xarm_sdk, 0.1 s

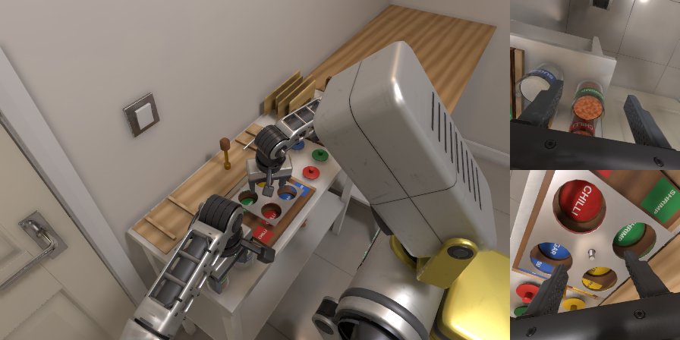R 426 -130 86, 15 -14 -98, 70 72 0, 70. L 338 135 115, 0 0 -100, -1 100 0, 76. Base. Camera 92 358 777, 42 -55 -72, -80 -59 -2
right.set_servo_cartesian([425.9, -130.3, 86.0, 179.9, 12.0, 135.9])
right.set_gripper_position(544)
left.set_servo_cartesian([337.7, 135.2, 114.7, 180.0, 0.1, -179.4])
left.set_gripper_position(587)
base.move(0.0, 0.0, 0.0)

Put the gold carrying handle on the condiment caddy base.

right.set_servo_cartesian([451.7, -137.7, 102.8, 180.3, 10.3, 139.7])
left.set_servo_cartesian([337.9, 135.1, 114.7, 180.0, 0.1, -179.4])
base.move(-0.1, 0.0, 0.0)
